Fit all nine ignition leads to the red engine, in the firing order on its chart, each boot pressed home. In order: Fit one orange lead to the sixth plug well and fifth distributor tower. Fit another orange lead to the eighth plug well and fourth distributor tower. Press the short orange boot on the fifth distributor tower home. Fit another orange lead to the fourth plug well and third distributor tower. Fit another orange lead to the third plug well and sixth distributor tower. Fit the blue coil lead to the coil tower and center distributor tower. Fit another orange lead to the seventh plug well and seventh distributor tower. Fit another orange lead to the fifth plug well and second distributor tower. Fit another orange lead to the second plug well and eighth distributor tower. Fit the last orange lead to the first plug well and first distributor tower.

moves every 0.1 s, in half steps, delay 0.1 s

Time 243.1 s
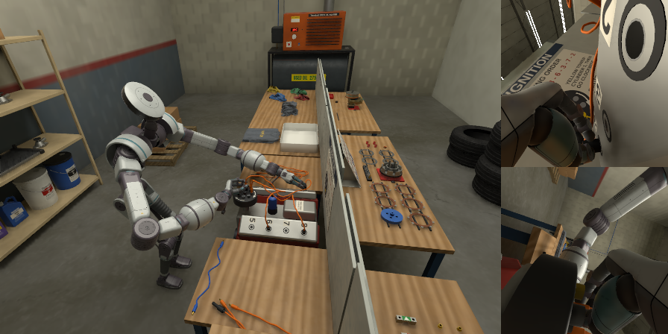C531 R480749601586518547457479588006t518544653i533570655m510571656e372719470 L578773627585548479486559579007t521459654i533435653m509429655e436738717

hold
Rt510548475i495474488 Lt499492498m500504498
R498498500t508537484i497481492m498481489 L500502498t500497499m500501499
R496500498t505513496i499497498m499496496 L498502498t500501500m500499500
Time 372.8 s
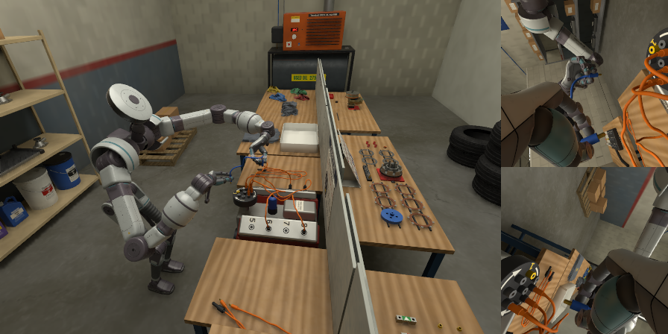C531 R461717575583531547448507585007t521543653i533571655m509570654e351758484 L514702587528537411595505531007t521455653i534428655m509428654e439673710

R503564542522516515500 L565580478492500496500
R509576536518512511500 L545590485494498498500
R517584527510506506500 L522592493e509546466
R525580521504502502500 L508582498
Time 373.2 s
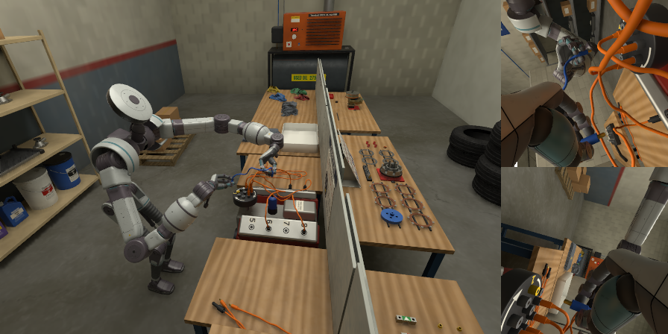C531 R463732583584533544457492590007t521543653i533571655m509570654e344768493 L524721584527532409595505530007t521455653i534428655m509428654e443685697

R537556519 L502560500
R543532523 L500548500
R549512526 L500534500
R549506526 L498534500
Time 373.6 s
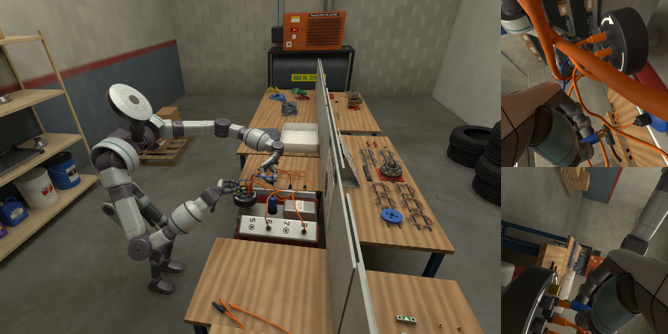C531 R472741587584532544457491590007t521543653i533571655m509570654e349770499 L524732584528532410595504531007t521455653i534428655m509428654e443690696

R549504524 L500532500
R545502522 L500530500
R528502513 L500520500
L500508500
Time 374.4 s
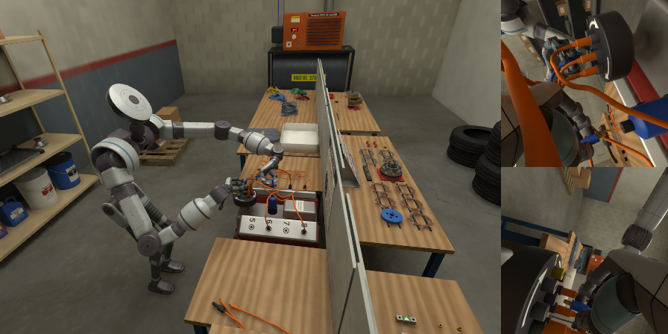C531 R480741592584532544457491590007t521543653i533571655m509570654e356770504 L524738584528532410595504531007t521455653i534428655m509428654e443693695

hold
L502500500
R500500500
L500500500
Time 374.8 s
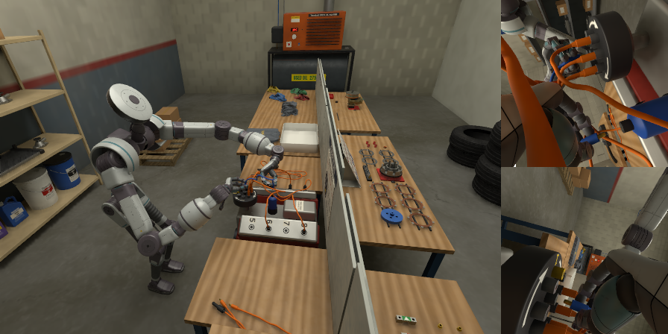C531 R480741592584532544457491590007t521543653i533571655m509570654e357770504 L524738584528532410595504531007t521455653i534428655m509428654e443693694

hold
hold
R500502500500500498500 L500510506490500498500
R498506498502500496500 L500522510482500497500
R498508498504500494500 L498532512478500497500
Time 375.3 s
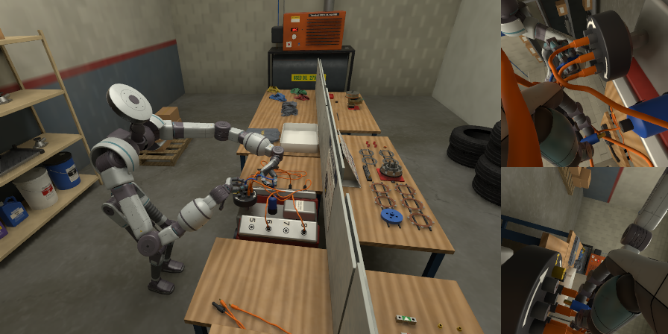C531 R480742591584531544457491590007t521543653i533571655m509570654e356770504 L524740585529527408595505531007t521455653i534428655m509428654e442697695

R498506498504500492500 L498528510478500497500
R498506498502500492500 L500526506484498497500
R496506498502500494500 L500522502
R496506498504500494500 L500516500
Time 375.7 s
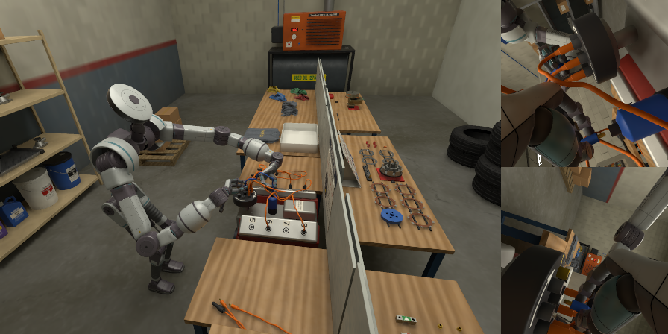C531 R480743591586526544457491590007t521543653i533571655m509570654e352772506 L524744586529516406595507531007t521455653i534428655m509428654e440705695

R498506498504500494500 L500514500
R498506498504500494500 L500512498
R498506498502500494500 L500510498
R498510500
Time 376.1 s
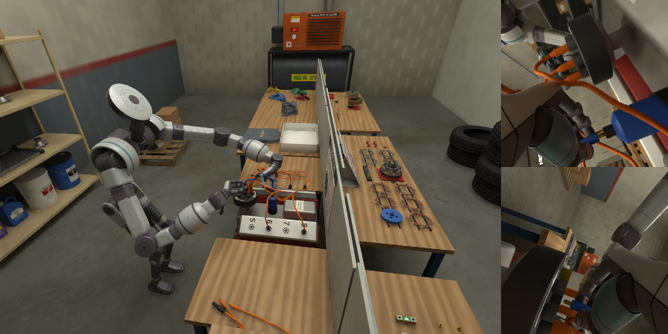C531 R479744591587521545456490589007t521543653i533571655m509570654e350774507 L524746586530516406595507531007t521455653i534428655m509428654e440705694

R502510502500500498500 L500510498
R504510502
R504510502
hold
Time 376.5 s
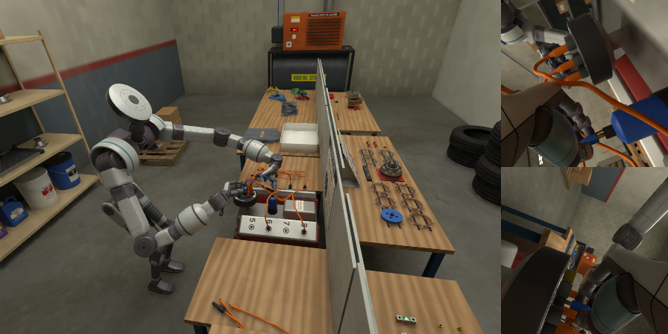C531 R479746591587520545456491589007t521543653i533571655m509570654e349775508 L524746586530516406595507531007t520455653i534428655m509428655e440706694

R502506500
hold
hold
L502498500
L502490500
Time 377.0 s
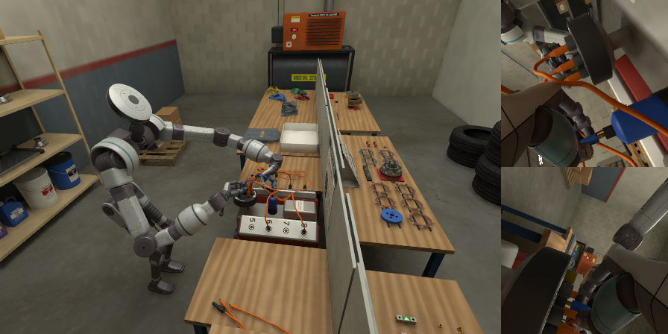C531 R479746591587520545456491589007t520543653i533571655m509570654e349775508 L524746586530516406595507531007t520455653i534428655m509428655e440706694

L502490498
hold
hold
L500500500
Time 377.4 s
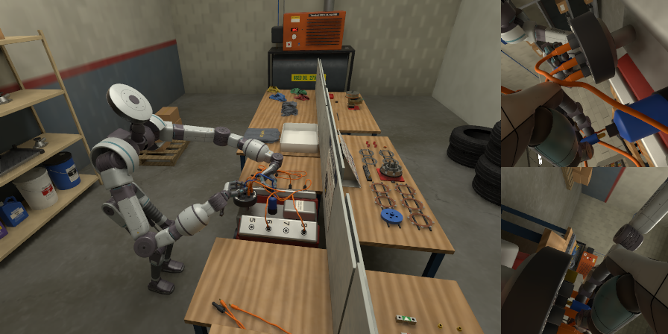C531 R479746591587520545456491589007t520544653i533571655m509570654e349775508 L524745586529516406595507531007t521455653i534428655m509428654e440705694

hold
L500504504
L500506508
L500508506
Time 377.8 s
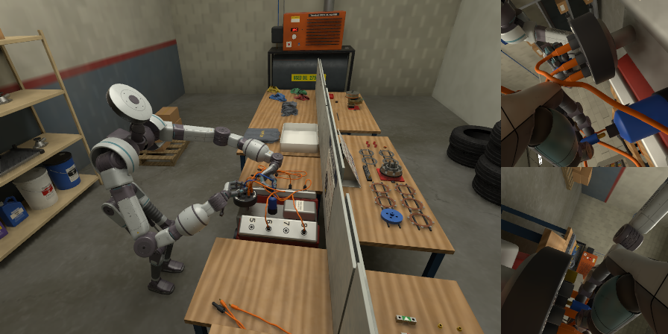C531 R479746591587520545456491589007t520544653i533571655m509570654e349775508 L524745587529516406595507531007t521455653i534428655m509428654e440705695

L502508502
L502510498
L500510496e504498494
L500510498
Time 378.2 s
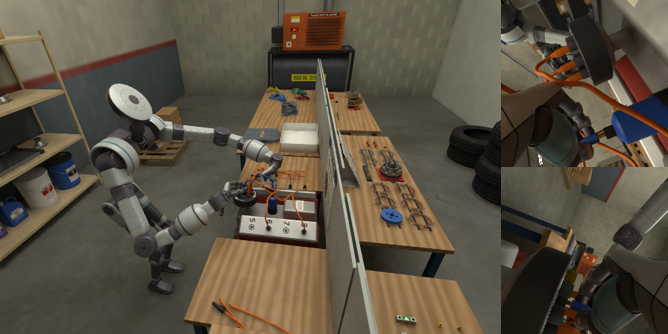C531 R479746591587520545456491589007t520543653i533571655m509570654e349775508 L524746587530516406595507531007t521455653i534428655m509428655e440706694

hold
hold
hold
L502500498
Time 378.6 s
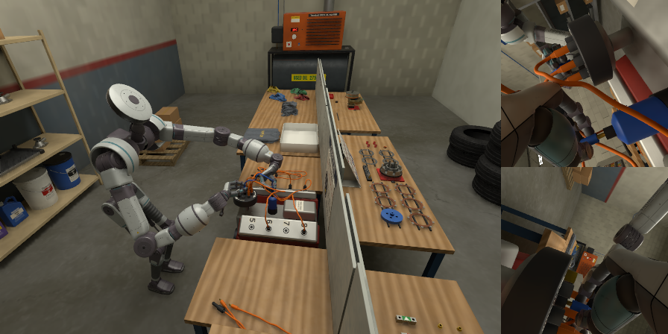C531 R479746591587520545456491589007t520543653i533571655m509570654e349775508 L524746587530516406595507531007t520455653i534428654m509428655e440705694

L502492498
L500490498
L500494500
hold
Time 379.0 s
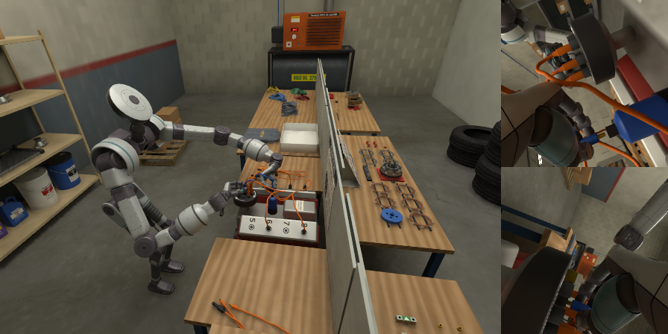C531 R479746591587520545456491589007t520544653i533571655m509570654e349775508 L524745587530516406595507531007t521455653i534428655m509428654e440704695

hold
hold
L500504496
L500506494
L500508494
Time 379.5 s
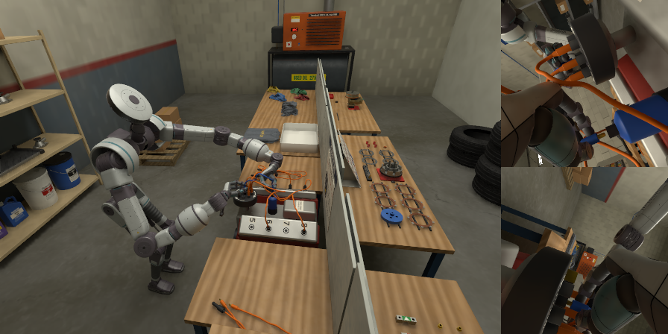C531 R479746591587520545456491589007t520543653i533571655m509570654e349775508 L524745586529516406595507531007t521455653i534428655m509428654e440704694

L502510496
L500512498
L500512498
hold
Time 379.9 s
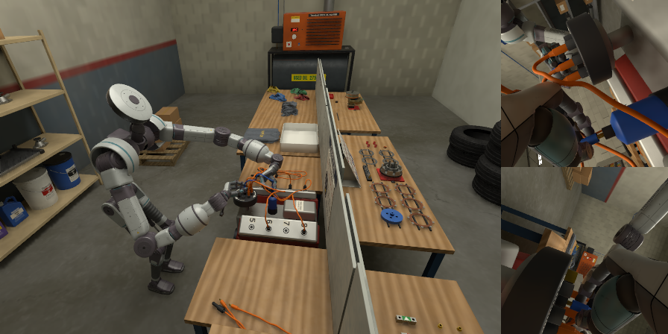C531 R479746591587520545456491589007t520543653i533571655m509570654e349775508 L524747586530516406595507531007t521455653i534428655m509428655e440705694

hold
hold
R502504498504500500500t504528489i498485494m499488494 L502508500500502504500t504474490i497514495m499514494
R500506496508500502500t504526491i498486495m499489495 L504508502500502508500t503476491i497513495m499512494
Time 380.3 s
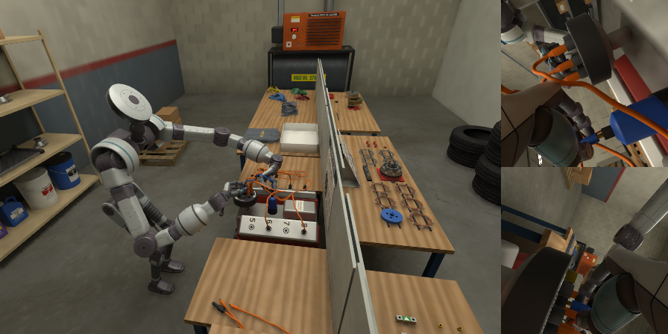C531 R479746591587520545456490589007t520543653i533571655m509570654e348776508 L524747586529516406595508531007t521455653i534428655m509428654e441705693

R500508496510500502500t504524491i498487495 L504510504500500510500t503477492i498512496m499512495
R500510496510500502500t503523492m500490496 L504510504500500510500t503478492i498511496m500511495
Ri499488496 L502510504t503479492
Rt503522493m500491496 Lt503479493
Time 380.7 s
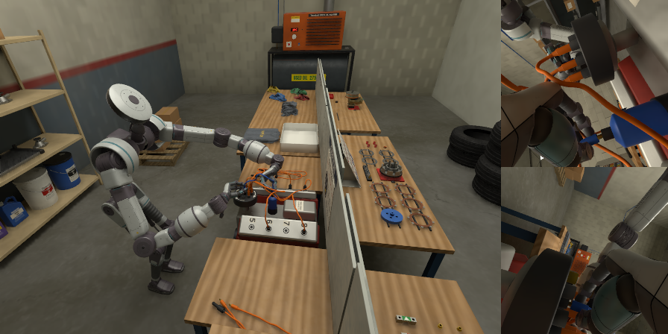C531 R479747590587518546456484589007t520543653i533571655m509570654e346777510 L524747586528518406594514530007t520456653i534428655m509429654e441706691

R502504498 Lm499510496
Lt503480493i498510497
Rt503521493 Lt504475491i498512496m499512495
R502506498500500500500 Lt506460482i497520492m498519491
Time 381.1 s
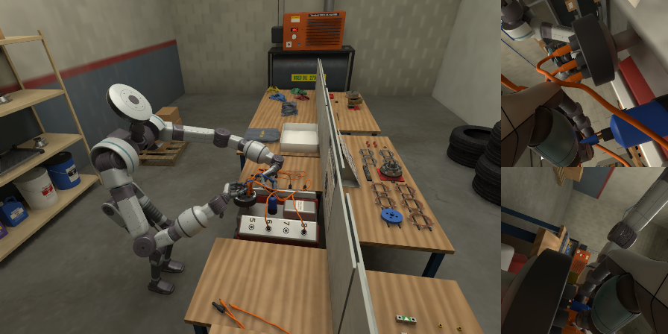C531 R479747590587518546456484589007t520543653i534571655m509571654e346777510 L524747586528518406594514530007t520457653i533429655m509429654e441706691

Lt508451474i496525489m498523487
L504512500m498523487
L506514500t508451473m499524487
L510514500t509450473i488520491
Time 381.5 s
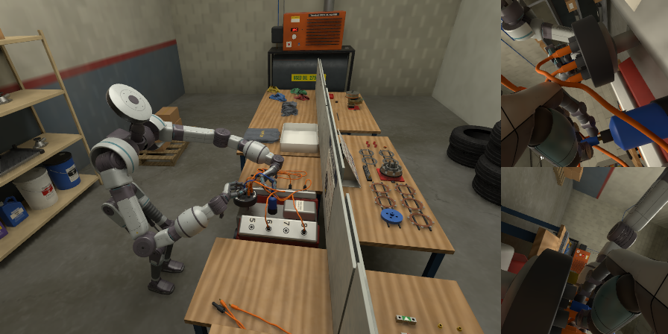C531 R479747590587517546456484589007t520543653i535571655m509571654e346778510 L523748587527518405594514530004t520456653i541433654m508429654e441707691

L510516500m499525486
L508518498t509450473i490523489
L506518496i496526488
L506520494t509453474m499525486
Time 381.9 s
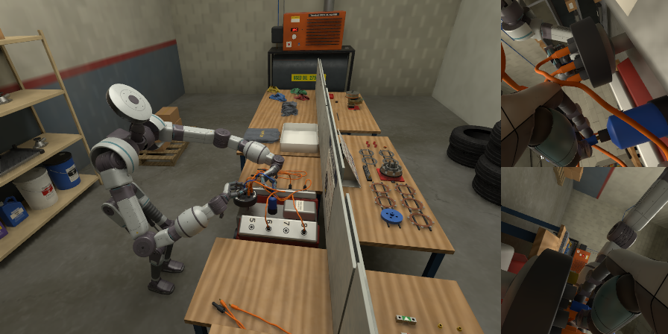C531 R479747590587517546456484589007t520543653i535571655m509571654e346778510 L524749587527518405594514530004t519454653i532429655m507429655e441707690

L508524494t509456478i497524490m500523488
L508528494t508460481i497522491m499522489
L508530496
Lt507463483i493519492m499521489
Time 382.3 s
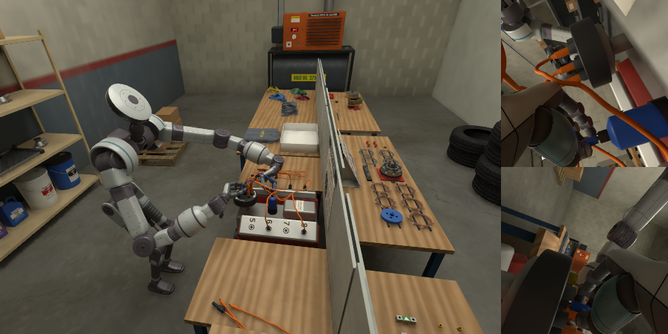C531 R479747590587517546456484589007t520543653i535571655m509571654e346778510 L524749587527517405594514530004t517454653i533430655m514428655e441708689

hold
R504504498 Lt507478490i499513495m494519491
Lt506483493i498511496m494518492
Lt505487495i498509497m494516493
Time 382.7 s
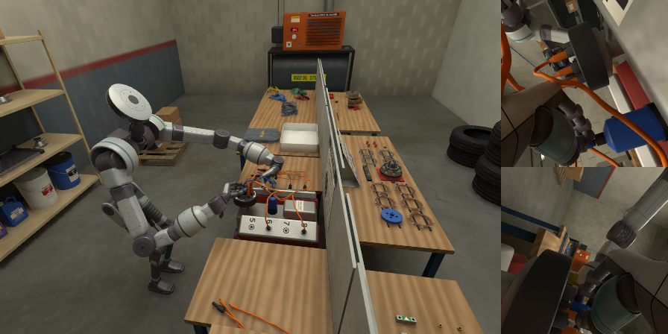C531 R479747590587517546456484589007t520543653i535571655m509571654e346778510 L523751588527518405595514529000t518442649i533435654m512428656e440708690

Lt505492497i499506497m496514494
Lt505496499i500504498m497511495
L506506492t504500500i500502499m498509496
L500500500t504503501i500501500m498508497
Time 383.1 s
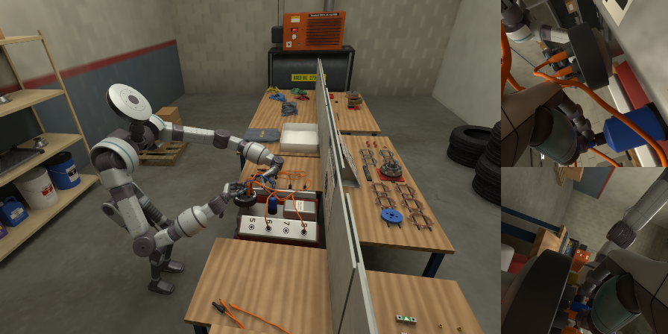C531 R479747590587517546456484589007t520543653i535571655m509571654e346778510 L523751588527518405595514530000t519443650i533435653m510428656e440708691

L500498500t503506502i500497501m499504498
L502498500t503513503i501491501m500497499
R502504498 Lt502517503i501488501m500492499
Lt500515502i501490501m500492500
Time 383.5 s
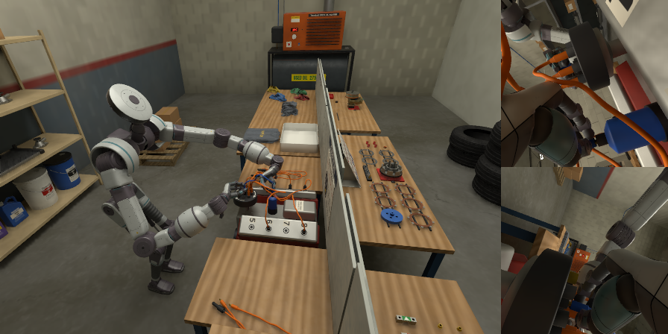C531 R479747590587517546456484588007t520543653i535571655m509571654e346778510 L523750589528518406594514530008t522455653i533427654m509426654e440708693

Lm500494500
Lt500503500i500498500m500498500
hold
hold
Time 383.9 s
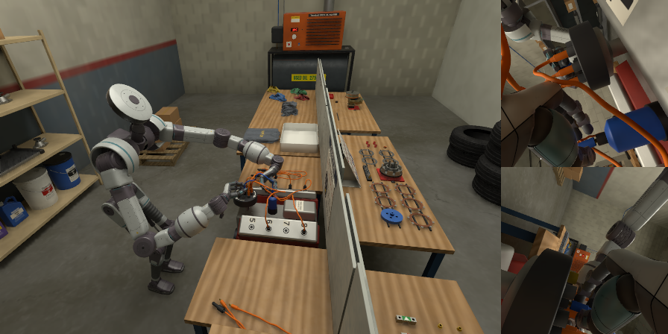C531 R479747590587517546456484588007t520543653i535571655m509571654e346778510 L523750589528518406594514530021t521463653i534422655m509421654e440708693

L500498494502500492500
L500494488505500484500
L499492484505500482500
L498494486505500484500
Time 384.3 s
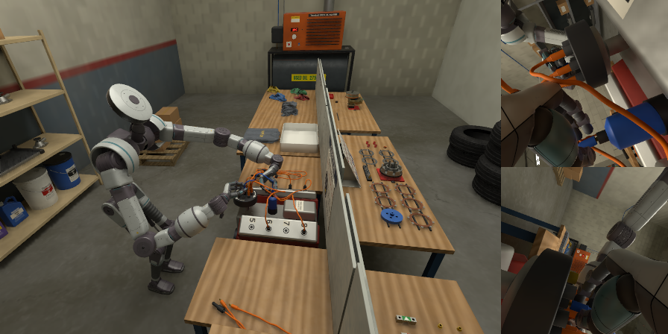C531 R479747590587518546456484588007t520543653i535571655m509571654e346778510 L523749587529518406595505531021t521463653i534422655m509421654e440706694

L500496492502502490500
L502500498500500496500
hold
L500502500t500498500i500502500m500502500
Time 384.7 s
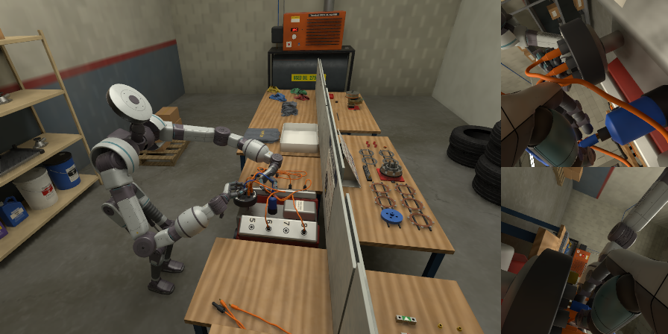C531 R479747590587518546456483588007t520543653i535571655m509571654e346778510 L523749586530518406595500530021t521463653i534422655m509421654e440705695

Lt500495500i500505500m500505500
Lt500495500i500505500
Lt499500500i500506500m500505500
Lt500502500i500506500m500505500
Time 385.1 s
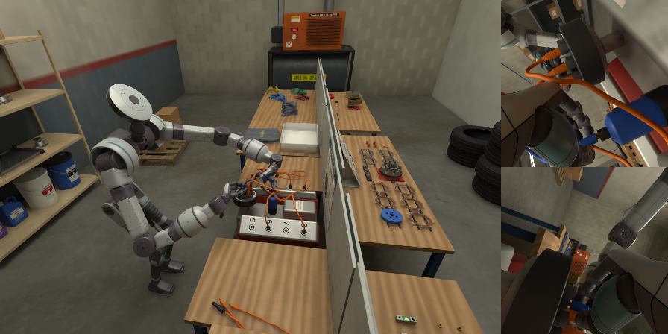C531 R479747590587518546456484588007t520543653i535571655m509571654e346778510 L523749586530518406595500530013t521460653i534426655m509426654e440705695

Li500501500m500505500
Lm500505500
Lm500505500
Lt500497499i499503499m500500499
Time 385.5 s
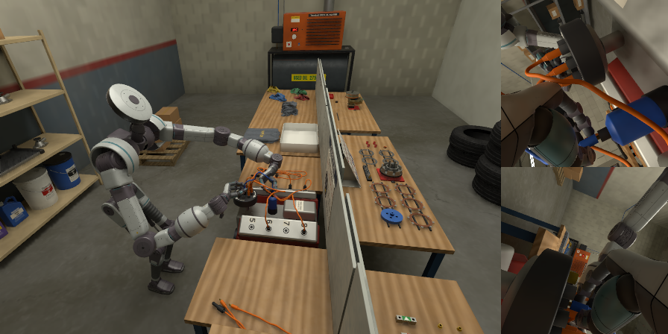C531 R479747590587518546456484588007t520543653i535571655m509571654e346778510 L523748586530518406595500530013t521463654i534427655m509431655e440705695

Lt501491498i499506499m500502498
Lt501485496i499508498m499505497
Lt501484496
Lt501488497
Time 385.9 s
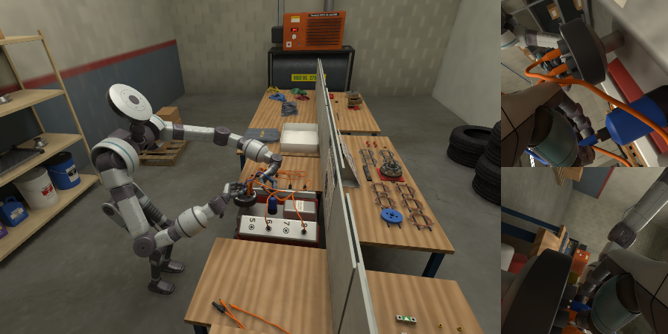C531 R479747590587517546456484588007t520543653i535571655m509571654e346778510 L523748586530518406595500530009t521460653i534429655m509431654e440705695

Lt501488497
Lt501487496i498508497
Lt502485496m500506497
Lt502484495i498509497m500507497
hold
Lt501489497i499507498m500504498
L502502500500500502500t502480494i498511496m499508496
L502500500500500504500t504467486i496518492m498515492
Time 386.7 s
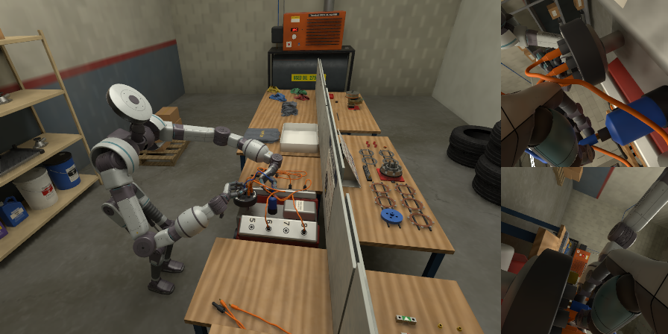C531 R479747590587517546456484588007t520543653i535571655m509571654e346778510 L523748586529518406595501530009t521459653i534429655m509431654e440705694

L504500498502500508500t506455478i495524489m498521488
L504500498502500508500i495524489
L504502500500500506500t506461482i496521491m500518491
L502504500t505466485i499520492m501515492
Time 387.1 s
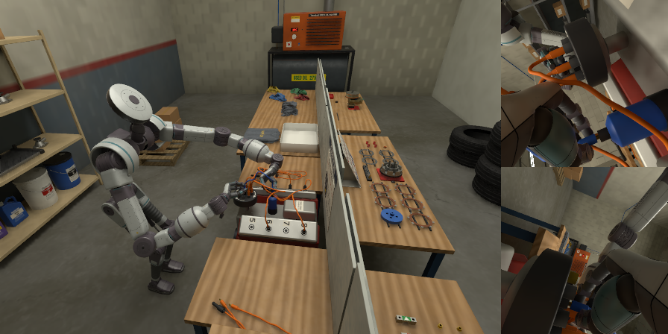C531 R479747590587518546456484588007t520543653i535571655m509571654e346778510 L524749586528520406595505530006t521457652i527429654m507432653e441705692

L502510500t506464484i502521491m500517491
L504516500t505458480i498524490m497520489
L506522502t506454477i495526489m495523488
L508526502t506452475i496527488m495524487
